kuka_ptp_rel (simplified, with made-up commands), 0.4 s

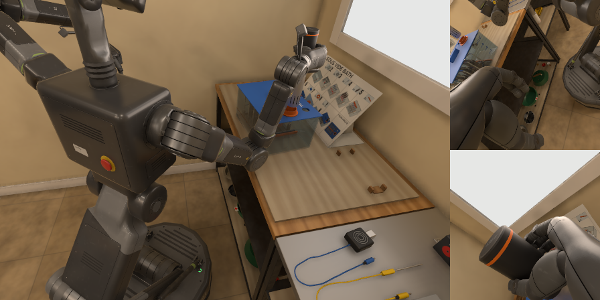R joints 48 14 22 122 18 -83 77, 544 -361 446, 86 50 -7, 50 -86 2, 48, tips 15 12 125, 20 75 125, 3 75 125, -12 77 122, -28 76 109. L joints 6 124 -12 110 -20 73 84, 300 356 267, 0 0 -100, 9 100 0, 68, tips 15 -5 124, 24 -88 125, 6 -89 126, -10 -40 66, -22 -39 60. Torso joints 284. Base. Camera -343 -504 719, 68 33 -66, 47 -88 4

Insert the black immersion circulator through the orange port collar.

R: PTP_REL {A1 -0.32, A2 -0.47, A3 -0.55, A4 0.26, A5 -0.41, A6 0.20, A7 0.10}
R: GRIP(33.9)
L: PTP_REL {A1 -0.02, A2 -0.04, A3 -0.02, A4 -0.06, A5 -0.02, A6 0.04, A7 -0.04}
L: GRIP(68.4)
